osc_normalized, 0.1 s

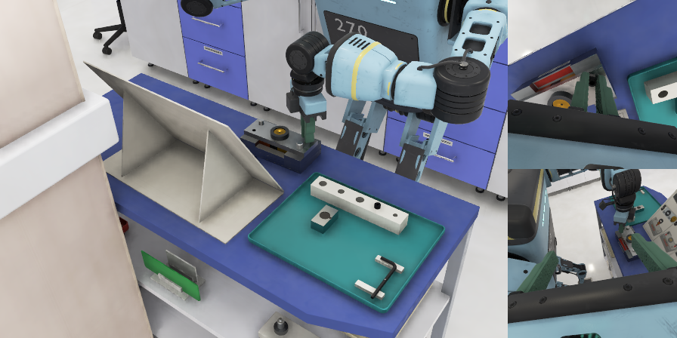R 261 -233 350, 8 88 -46, 100 -8 3, 110. L 410 34 67, 0 -1 -100, 57 82 -1, 12. Base. Camera 1271 663 839, -57 -53 -63, -65 76 -6

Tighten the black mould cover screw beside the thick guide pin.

[0.000, 0.000, 0.000, 0.000, 0.000, 0.000, -1.00, -0.005, 0.003, 0.000, 0.003, 0.000, -0.273, 0.53, 0.000, 0.000, 0.000]
